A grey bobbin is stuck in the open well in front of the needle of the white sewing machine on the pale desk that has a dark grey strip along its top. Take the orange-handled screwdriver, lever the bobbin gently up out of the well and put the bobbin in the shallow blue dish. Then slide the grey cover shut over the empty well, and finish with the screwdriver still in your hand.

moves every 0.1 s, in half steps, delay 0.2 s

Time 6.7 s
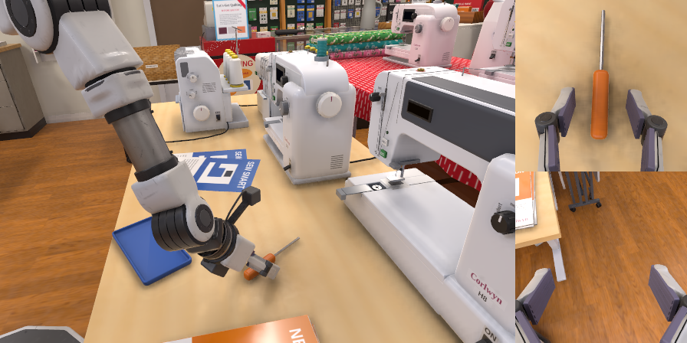C527 R394565229580560495495498400096e327457230 L497611370546577545570500429056e439500366

L497498501498500499460
L498498504500500500460
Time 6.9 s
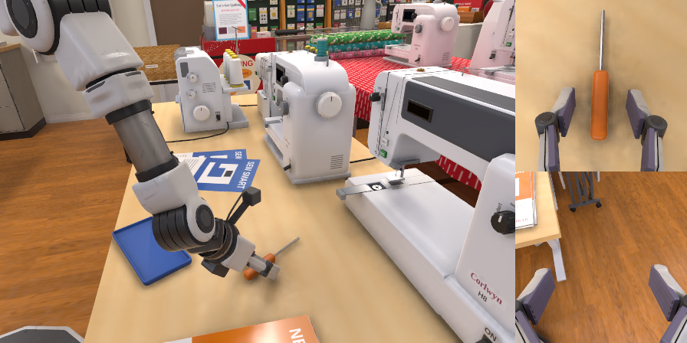C527 R394565229580560495495498400096e327457230 L497611370546577545570500429056e439500366

L498498504500500500462
hold
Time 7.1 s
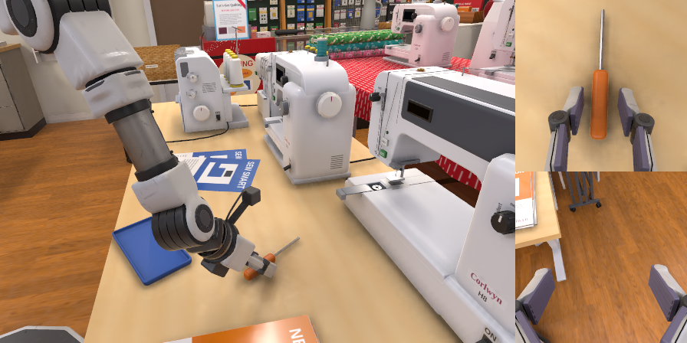C527 R394565229580560495495498400096e327457230 L497611370546577545570500429026e439500366

hold
hold
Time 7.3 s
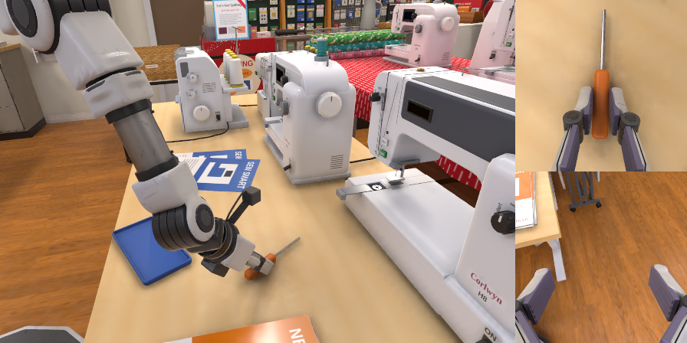C527 R394565229580560495495498400096e327457230 L497611370546577545570500429017e439500366

hold
hold
hold
L497498501
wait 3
L500474504498494495500
L503448508492488488500
L512422512482474472500
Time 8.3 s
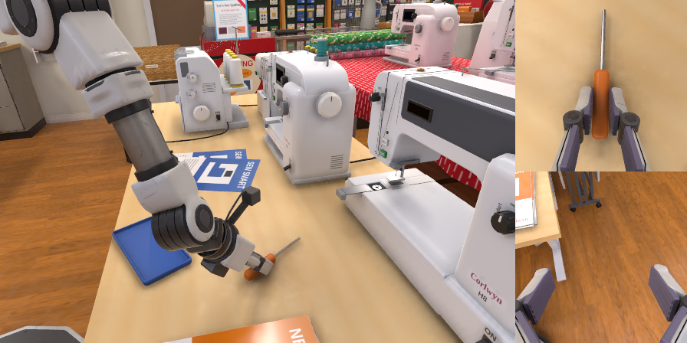C527 R394565229580560495495498400096e327457230 L497611370546577545570500429017e439500366

L518412519473460462500
L526412526466452453500
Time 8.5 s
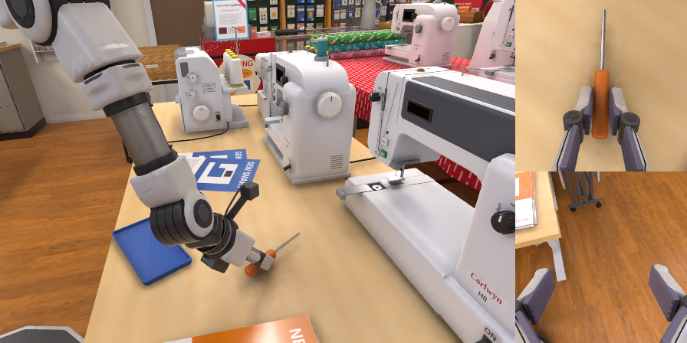C527 R394565229580560495495498400096e327457230 L498607371547576545572496431017e439496366

L528420530461450448500
L531430533458452447500
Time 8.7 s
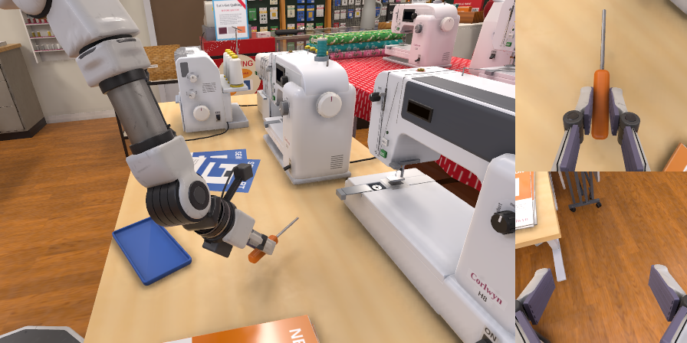C527 R394565229580560495495498400096e327457230 L499598372551574544579481441017e440488367

L533434534455452448500
L532440536453454449500
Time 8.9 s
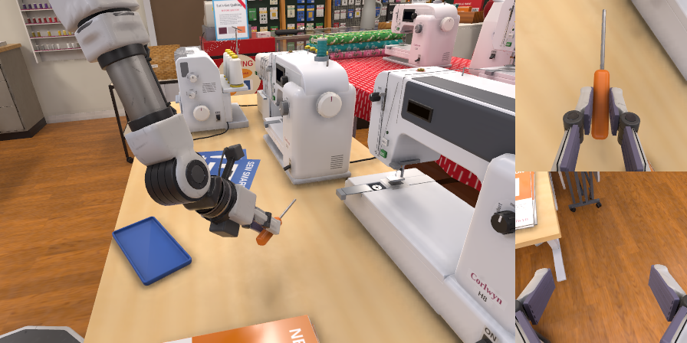C527 R394565229580559495495498400096e327457230 L502591375555571544582461458017e441482369

L532444536450456450500
L533448539447460451500
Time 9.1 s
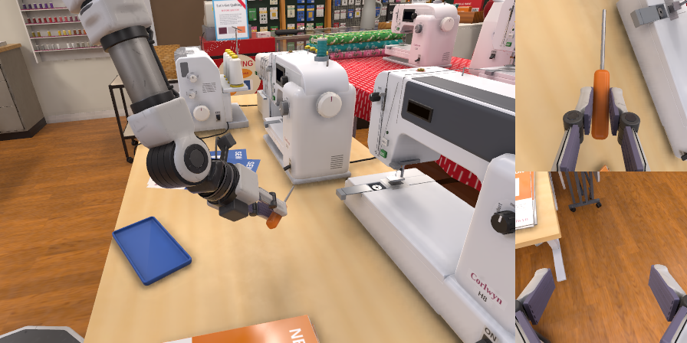C527 R394565229580560495495498400096e327457230 L506584378561567543579443478017e442477373

L536452538445460450500
L537454540443462451500
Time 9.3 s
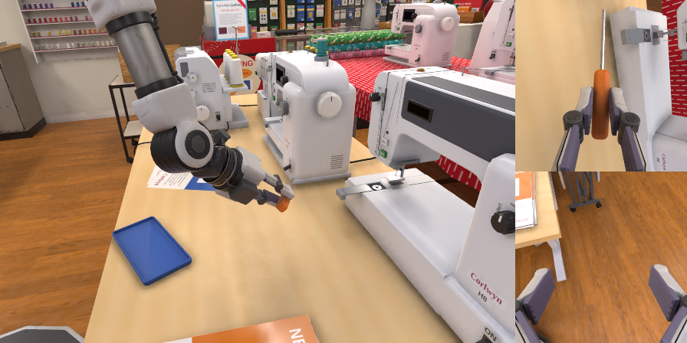C527 R394565229580560495495498400096e327457230 L509579381565563541570428500017e443473376

L537460540440464452500
L539462541438466453500
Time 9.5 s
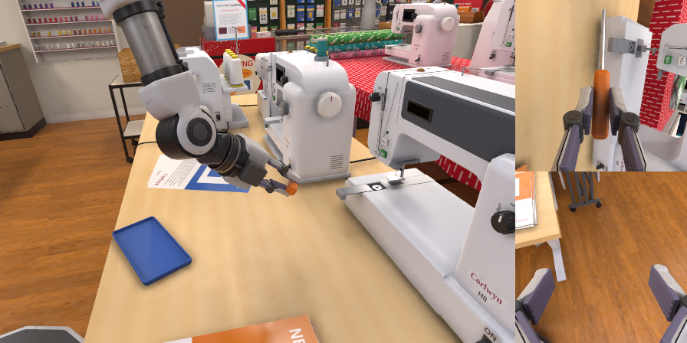C527 R394565229580559495495498400096e327457230 L512574384570560539556420522017e444470381

L543464543437468455500
L546466544434470456500
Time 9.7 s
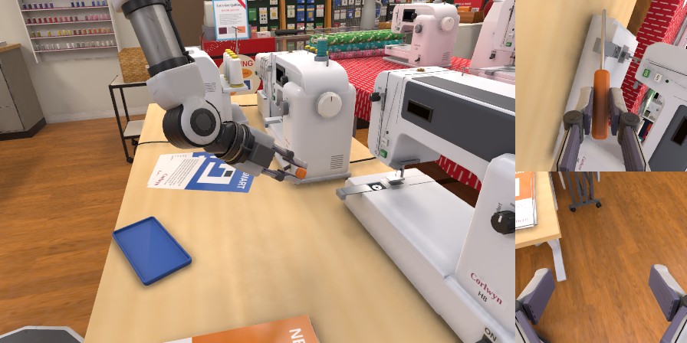C527 R394565229580560495495498400096e327457230 L516570388575556536539419544017e445469386

L548470545433472460500
L554474546430474461500
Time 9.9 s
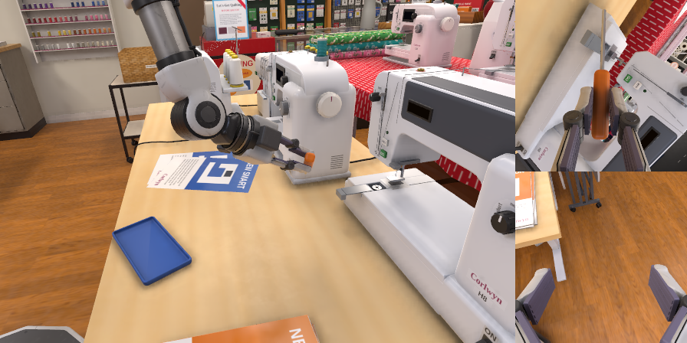C527 R394565229580560495495498400096e327457230 L520567392579552533521426564017e446468391

L561476546429476463500
L571484548431478463500
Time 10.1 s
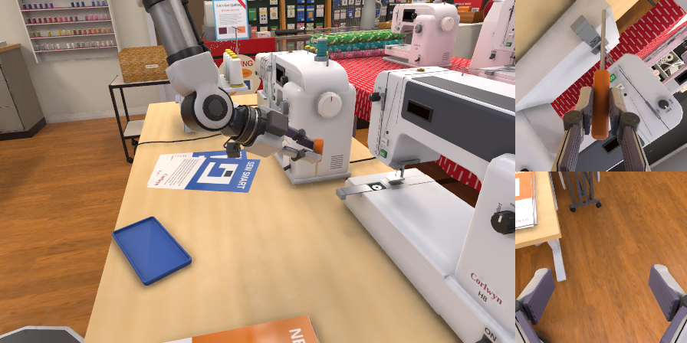C527 R394565229580560495495498400096e327457230 L525564396583548530505440580017e448468397

L576490546434482467500
L575498539448488475500
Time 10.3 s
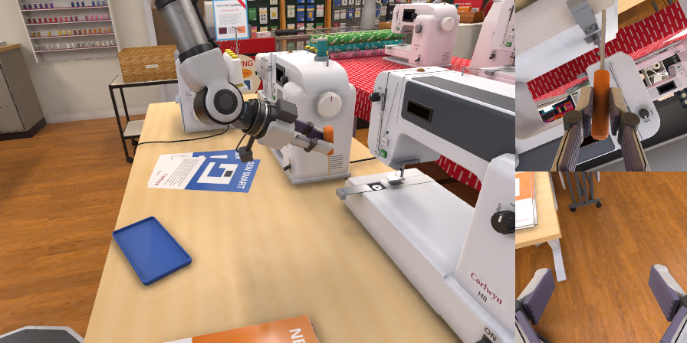C527 R394565229580560495495498400096e327457230 L531562401586544526492461592017e449469403

L564504528467494486500
L547506516485496494500
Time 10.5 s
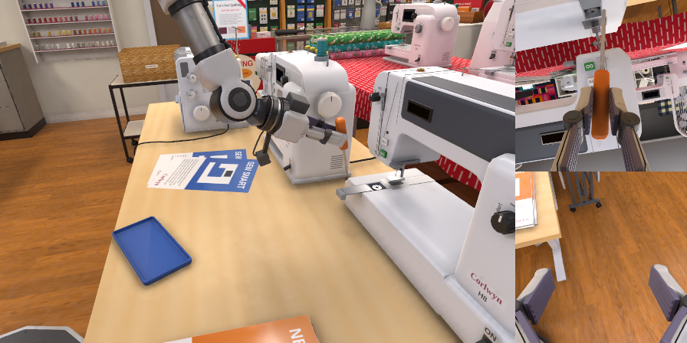C527 R394565229580560495495498400096e327457230 L539561405589539523482484597017e450473408

L534504508495498498500
L516500503
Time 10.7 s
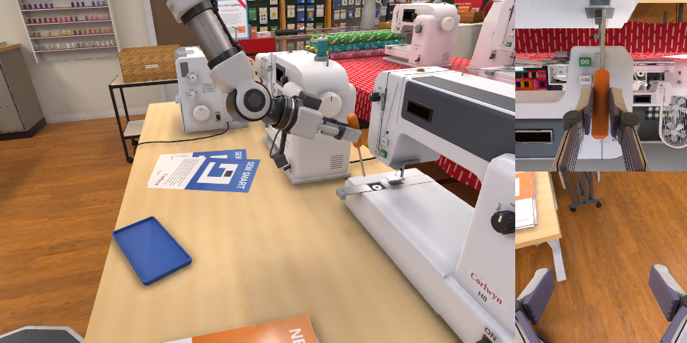C527 R394565229580560495495498400096e327457230 L546562408591537520479498598017e451477410

hold
hold
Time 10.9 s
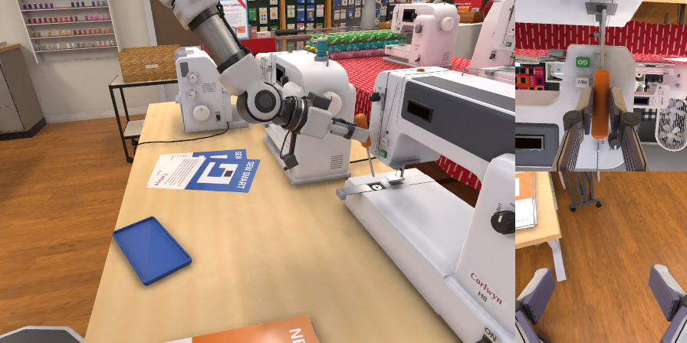C527 R394565229580560495495498400096e327457230 L550562409591537520478500598017e452480410

hold
hold
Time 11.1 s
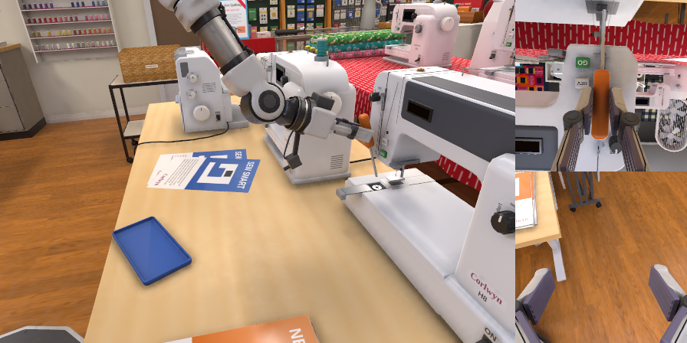C527 R394565229580560495495498400096e327457230 L551562409591537520478500598017e452481409

hold
L496498498
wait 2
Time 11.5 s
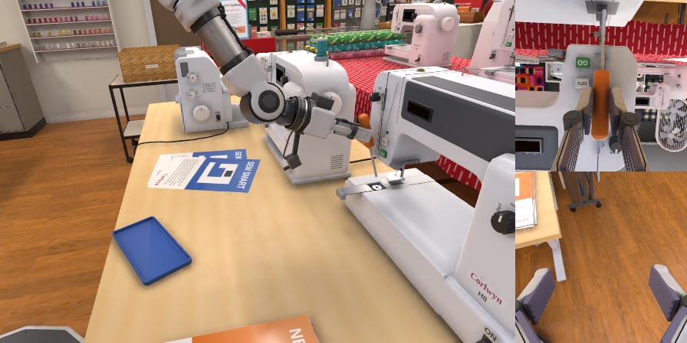C527 R394565229580560495495498400096e327457230 L551562409591537520478500598017e452481409

hold
L498508499
L496518498
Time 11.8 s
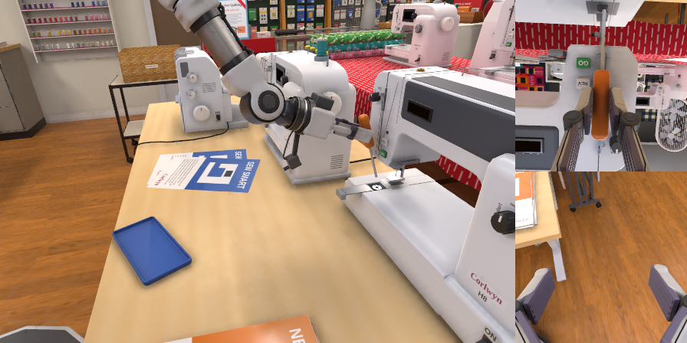C527 R394565229580560495495498400096e327457230 L551562409591537520478500598017e452481409

L496524498
L498520499
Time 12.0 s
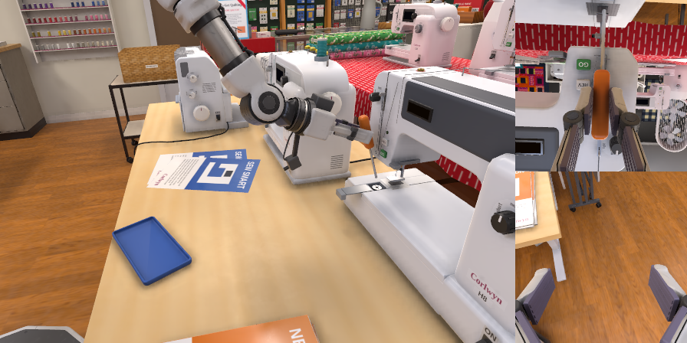C527 R394565229580560495495498400096e327457230 L551564409591537520478500598017e452482409

L500514500
L500510500
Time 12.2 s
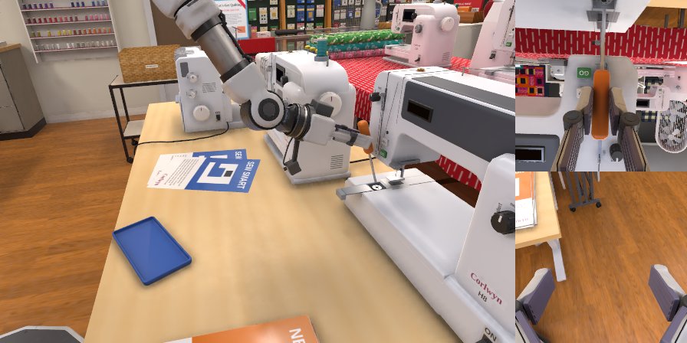C527 R394565229580560495495498400096e327457230 L551566409591537520478500598017e452484408

L502506501
L501506503
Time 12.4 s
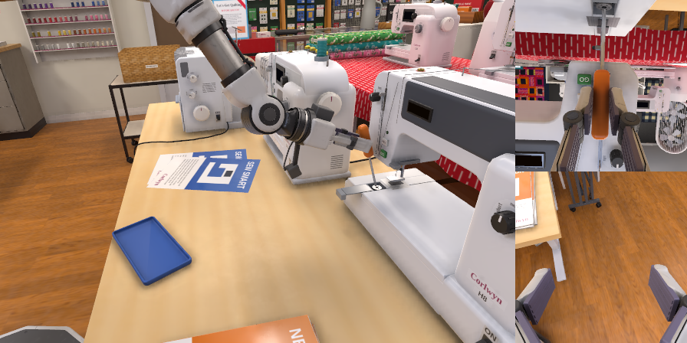C527 R394565229580560495495498400096e327457230 L551568409591537520478500598017e452486407

L499504502
L499504502
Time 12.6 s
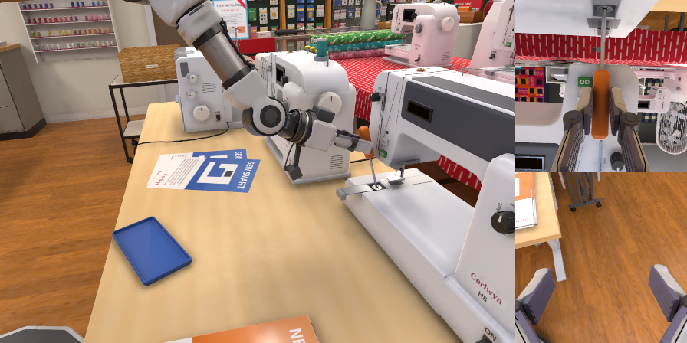C527 R394565229580560495495498400096e327457230 L551569409591537520478500598017e452487407

L500504500
L499504502
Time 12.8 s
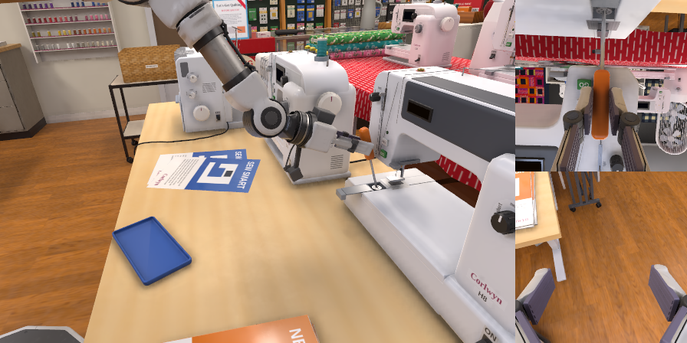C527 R394565229580560495495498400096e327457230 L552569409591537520479500598017e452488407

L497502501
hold
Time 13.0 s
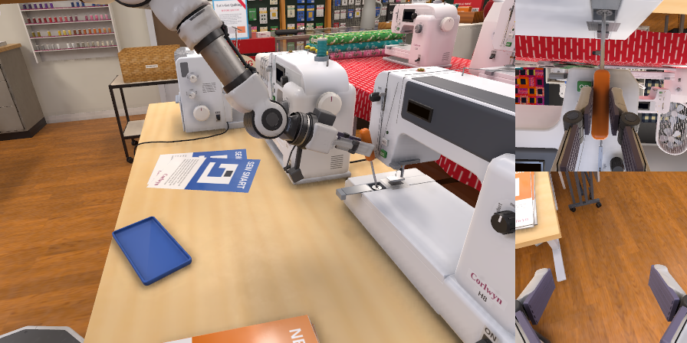C527 R394565229580560495495498400096e327457230 L552570409591537520478500598017e452489407

hold
L499500502
